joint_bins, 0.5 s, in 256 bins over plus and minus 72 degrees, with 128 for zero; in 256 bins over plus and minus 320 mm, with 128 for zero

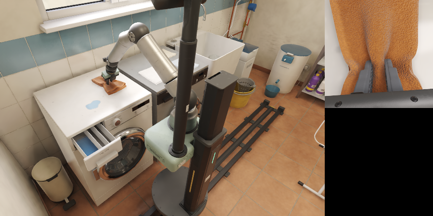R joints -8 44 -4 93 1 18 5, 695 59 876, 43 1 -90, 1 -100 0, 18. Torso joints 514. Base. Camera -442 607 1652, 56 -53 -64, -68 -73 1

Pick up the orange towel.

127 125 127 128 128 131 128 22 128 128 128 128
